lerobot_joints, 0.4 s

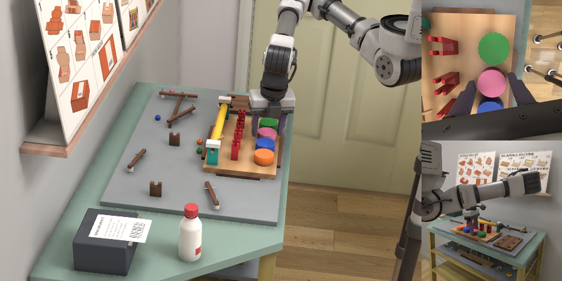R joints 42 104 -91 139 -85 89 -19, 540 115 57, 8 -16 -98, -90 -43 0, 57. Torso joints 615. Base. Camera 226 1707 953, 24 -83 -50, -95 -31 4
{"j1.pos": 41.6, "j2.pos": 103.8, "j3.pos": -91.0, "j4.pos": 138.5, "j5.pos": -84.9, "j6.pos": 88.6, "j7.pos": -19.1, "grip.pos": 52, "t1.pos": 614.7, "forward.pos": 0.0, "left.pos": 0.0, "turn_left.pos": 0.0}

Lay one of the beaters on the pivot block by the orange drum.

{"j1.pos": 38.4, "j2.pos": 106.6, "j3.pos": -83.5, "j4.pos": 128.1, "j5.pos": -76.9, "j6.pos": 91.4, "j7.pos": -22.6, "grip.pos": 47, "t1.pos": 614.7, "forward.pos": 0.0, "left.pos": 0.0, "turn_left.pos": 0.0}
